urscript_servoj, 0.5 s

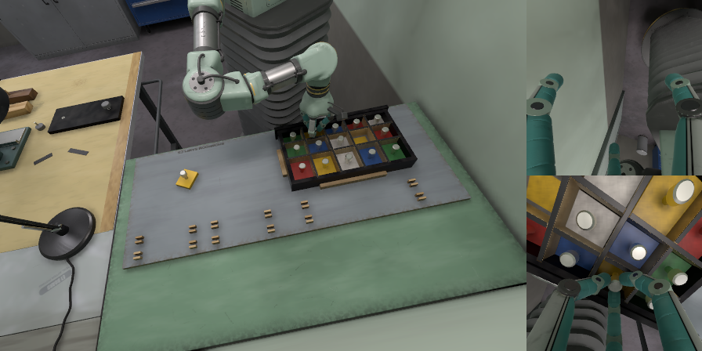R joints 69 42 -82 117 -143 111 -23, 426 -176 69, 2 1 -100, -47 -88 -1, 15, tips 0 -14 147, 14 8 147, -14 8 146. L joints 158 12 -131 131 -60 85 -41, 264 158 353, -12 39 -92, 4 -92 -39, 142, tips 0 82 147, 71 -41 147, -71 -41 147. Torso joints 384. Base. Camera 779 -590 679, -46 26 -85, 63 77 -11
servoj([1.2100, 0.7268, -1.4368, 2.0470, -2.5014, 1.9296, -0.4078]) # right
rq_move(227) # right
set_thumb([0.000, -0.014, 0.147]) # right
set_index([0.014, 0.008, 0.147]) # right
set_middle([-0.014, 0.008, 0.146]) # right
servoj([2.7655, 0.2133, -2.2810, 2.2903, -1.0426, 1.4880, -0.7075]) # left
rq_move(0) # left
set_thumb([0.000, 0.082, 0.147]) # left
set_index([0.071, -0.041, 0.147]) # left
set_middle([-0.071, -0.041, 0.147]) # left
set_torso([0.384])
set_base([0.000, 0.000, 0.0000])

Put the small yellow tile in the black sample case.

rq_move(208) # right
set_thumb([0.000, -0.019, 0.147]) # right
set_index([0.018, 0.011, 0.147]) # right
set_middle([-0.019, 0.011, 0.146]) # right
set_base([0.000, 0.000, 0.0001])
